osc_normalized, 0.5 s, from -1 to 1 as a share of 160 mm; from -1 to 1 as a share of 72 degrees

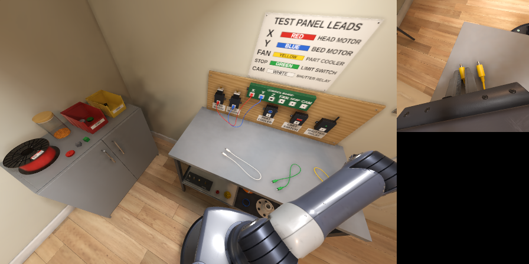R 358 -521 816, -53 -24 -82, -42 91 1, 11. Base. Camera 17 171 1537, 64 16 -75, 25 -97 0

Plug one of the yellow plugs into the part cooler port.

[0.149, 0.067, 0.384, 0.037, -0.021, 0.097, 1.00, 0.000, 0.000, 0.000]
